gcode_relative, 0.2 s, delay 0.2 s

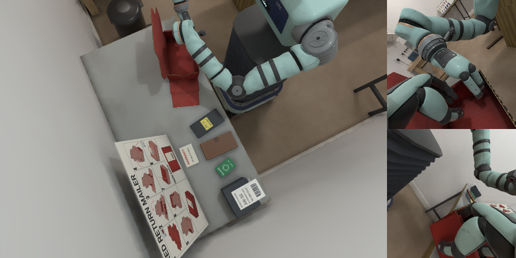R 410 -155 828, 16 15 -97, -7 99 14, 14, tips 12 18 103, 17 45 105, 4 44 104. L 456 -142 865, 0 0 -100, 4 100 0, 17, tips 13 -25 105, 18 -54 105, 3 -55 106. Base. Camera 660 413 1772, -8 -16 -98, -90 44 0

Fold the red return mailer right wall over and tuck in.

T1 G91 G1 X0.0 Y0.0 Z0.0 A0.0 B0.0 C0.0 S16.7
T1 M100 (thumb) 0.0 3.0 0.2
T1 M100 (index) 0.0 2.8 -0.2
T1 M100 (middle) 0.0 3.4 0.2
T2 G91 G1 X-0.1 Y0.2 Z3.8 A0.0 B0.0 C0.0 S19.0
T2 M100 (thumb) -0.1 2.5 0.0
T2 M100 (index) 0.0 -2.6 0.0
T2 M100 (middle) -0.2 -2.3 0.1
